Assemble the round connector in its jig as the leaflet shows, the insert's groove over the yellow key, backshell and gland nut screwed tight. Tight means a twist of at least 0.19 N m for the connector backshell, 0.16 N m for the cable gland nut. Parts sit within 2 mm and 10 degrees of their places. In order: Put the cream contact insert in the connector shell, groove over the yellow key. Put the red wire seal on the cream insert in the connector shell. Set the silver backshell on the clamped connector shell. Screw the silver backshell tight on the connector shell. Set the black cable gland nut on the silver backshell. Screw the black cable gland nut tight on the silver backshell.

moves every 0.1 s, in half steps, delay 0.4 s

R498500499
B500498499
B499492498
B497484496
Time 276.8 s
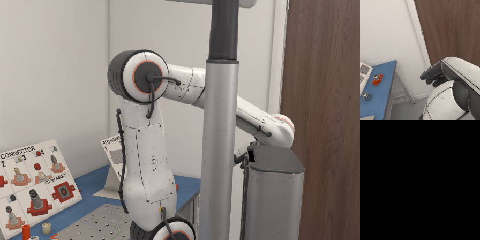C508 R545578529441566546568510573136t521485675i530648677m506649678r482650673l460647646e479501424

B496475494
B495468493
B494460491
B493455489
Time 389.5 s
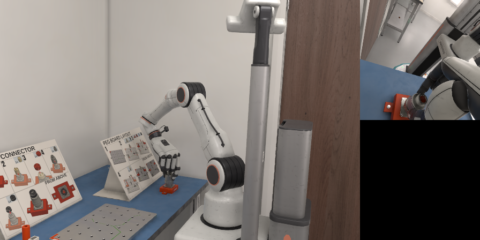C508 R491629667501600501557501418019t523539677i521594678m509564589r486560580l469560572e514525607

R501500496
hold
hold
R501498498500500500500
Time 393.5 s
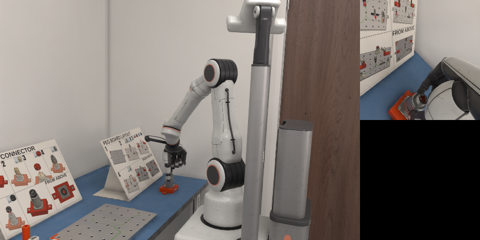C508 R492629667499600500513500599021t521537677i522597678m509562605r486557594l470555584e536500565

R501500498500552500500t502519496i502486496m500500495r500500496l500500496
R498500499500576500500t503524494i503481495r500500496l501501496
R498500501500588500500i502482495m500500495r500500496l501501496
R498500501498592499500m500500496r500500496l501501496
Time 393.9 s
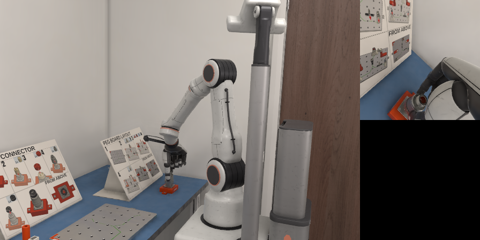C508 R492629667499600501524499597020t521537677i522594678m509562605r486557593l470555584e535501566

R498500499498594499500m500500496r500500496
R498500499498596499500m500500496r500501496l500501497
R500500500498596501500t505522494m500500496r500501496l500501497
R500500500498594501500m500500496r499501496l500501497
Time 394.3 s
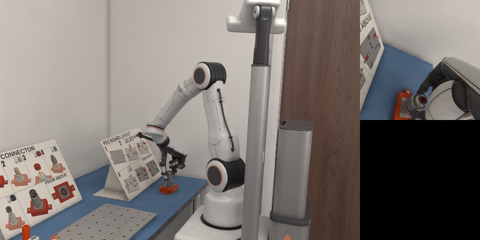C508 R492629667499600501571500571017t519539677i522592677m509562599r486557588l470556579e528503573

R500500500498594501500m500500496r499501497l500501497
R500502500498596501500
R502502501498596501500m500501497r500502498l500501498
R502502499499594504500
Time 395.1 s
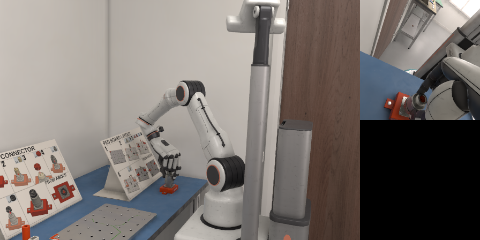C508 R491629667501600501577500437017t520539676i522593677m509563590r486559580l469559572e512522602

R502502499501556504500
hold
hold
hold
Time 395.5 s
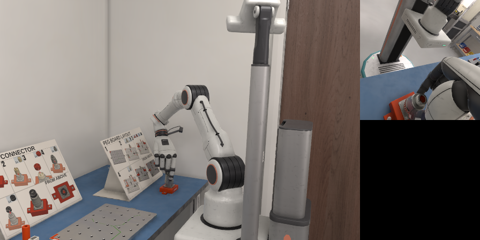C508 R491629667502600500509500400018t520539677i522593677m509564589r485561579l469559572e520526611

R501498498500500500500
hold
hold
hold
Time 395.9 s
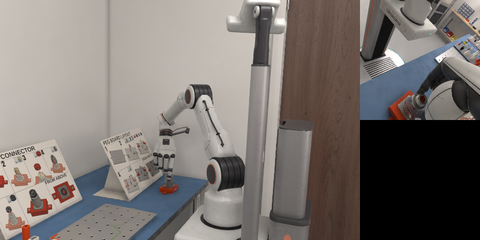C508 R491629667500600500501500400018t520539677i522593677m509564589r485561579l469559572e521526611

R501500496502498501500t502513497i501489497
R503502497501490502500t500502500i500498500
R503502497501468502500t500499500i500501500
R502502499500444500500t500499500i501502500
R501500498501420498500t500499500i501502500
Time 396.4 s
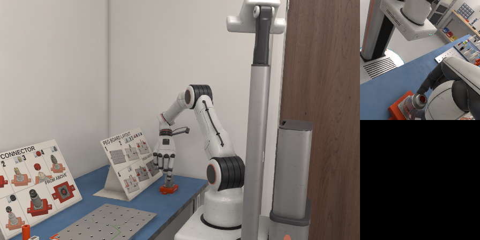C508 R491629667500600500501500400018t521539677i522593677m509564589r485561579l469559572e521526612

R499500498501404496500t499499500i500502500
R499496498501396496500t500498500
R501496498501396496500i499500500
R501496498501394496500i500499500m500499502r500499501l500499501
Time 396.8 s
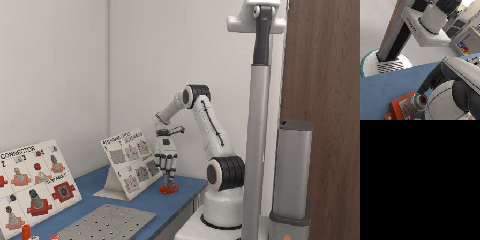C508 R491629667498600500532501405022t521536677i522596678m509564589r485561579l469559572e518526610

R501496498501396496500i500501500m500499508r500498506l501498505
R500496500503398497500m500499508r500498505l502496506
R500496500502396499500r501496505l501498507
R501496498502394499500m500500503r500498507l501499505
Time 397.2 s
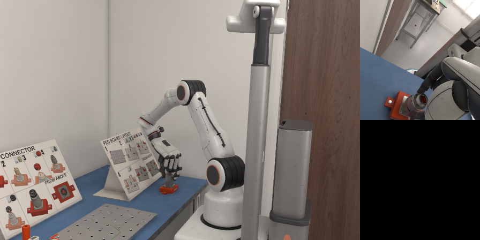C508 R491630667499600500594501465024t521535677i521597678m509564590r485561580l469559572e513519598

R501496498502396499500m500500503r500499506l500500505
R501496498502396499500m500500503r500501505
R501496498502402499500m499500503r500500503l501500503
R501496498502404501500m499500503r500500502
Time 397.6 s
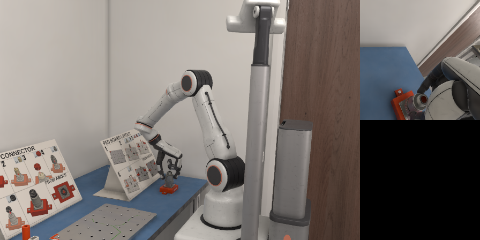C508 R492630667499600499595501532025t521535677i521598678m509562597r486557586l469556579e517511587

R501496498502410501500m500500503
R501496496504446501500m500500503
Rm500500503
R500498500501498502500
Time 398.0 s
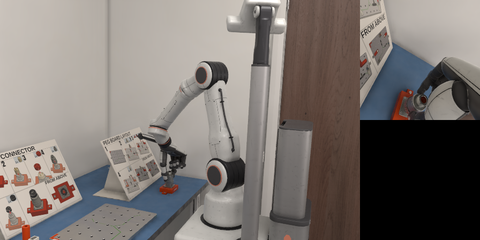C508 R492630667500600499536501593025t521535677i522599678m509562602r486557593l470555584e532502569

hold
hold
Rt500504499i499498500
R501498498500502500500t500506499i499496500
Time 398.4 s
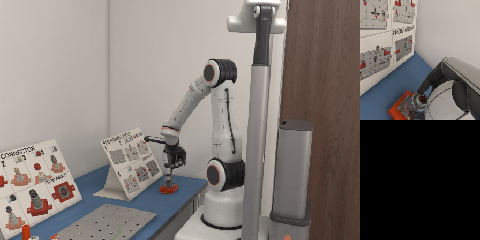C508 R492629667500600500513499599024t521535677i522599678m509562605r486557593l470555585e536501566

Rt500505500i500496500
R500498500500504500500t500499500i500495500
R500498500500512500500i500495500
R500498500500526500500t501502500i500499500
R501500498500552500500t501511498i501493498m500500498r500500498l500500498
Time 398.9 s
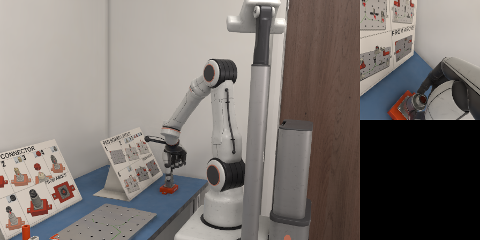C508 R492629667500600500513500599022t521537676i521598678m509562605r486557593l470555585e536501566

R501500498500576500500t502519496i502486496m500500495r500500496l500500496
R498500499498588499500t503523494i503481494r500500496l501500496
R498500499498594499500m500500495r500500496l501501496
R500500500498594499500t504522494i502481495m500500496r500500496l501501496
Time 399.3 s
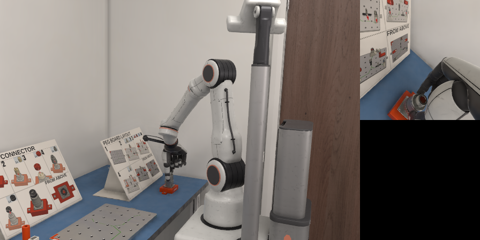C508 R492629667499600500524500597021t521536677i521595678m509562605r486557593l470555585e535501567

R500500500498596499500m500500496r500501496
R500500500498594499500m500500496r500501496l500501497
R500500500498594499500m500500496r500501496l500501497
R501502498498596501500m500500496r500501496l500501497
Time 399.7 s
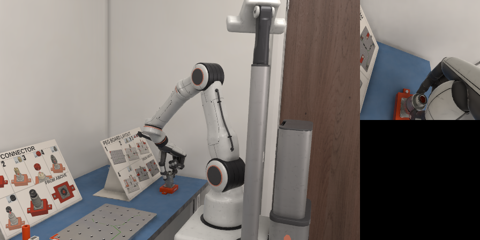C508 R492629667499600501577500564017t520539676i522593677m509562600r486557589l470556580e524505577

R502502499498592501500m500501496l500501497
R502502499498594501500r499502498l500501498
R502502499497594503500m500502498l500501499
R502502499499594504500
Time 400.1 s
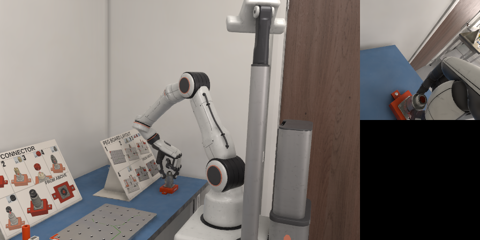C508 R491629667500600502600500495017t520539676i522593678m509562594r486558583l470557576e514514592

R502502499499596504500t504522494m500501499r500502499
R501502496499594504500
R501502496501588504500
R501502498501552504500
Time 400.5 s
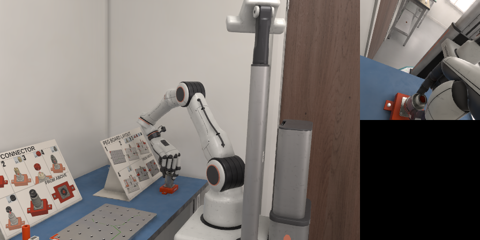C508 R491629667501600501565500424018t520539676i521593678m509564590r486560580l469559573e514525607

R503502497499520504500
hold
hold
R501498498500500500500
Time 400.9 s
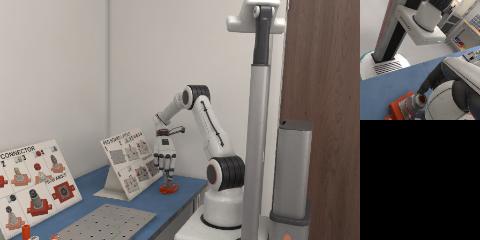C508 R491629667501600500510500400018t521539676i521593678m509564589r486561580l469559573e519526611

hold
hold
hold
R501500496502496501500t503519495i503484495
